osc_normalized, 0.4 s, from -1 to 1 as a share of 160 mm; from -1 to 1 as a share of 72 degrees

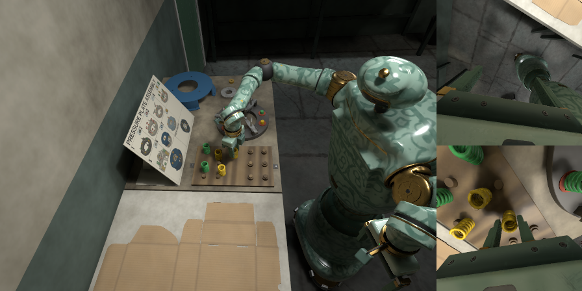R 538 -182 39, 0 0 -100, -61 -79 0, 33. L 284 378 221, 0 0 -100, 0 -100 0, 110. Base. Camera 633 543 925, -3 -66 -75, -99 14 -8

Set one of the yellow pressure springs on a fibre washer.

[0.004, 0.000, 0.027, 0.000, 0.000, 0.000, 0.62, 0.000, 0.000, 0.000, 0.000, 0.000, 0.000, -1.00, 0.000, 0.000, 0.000]
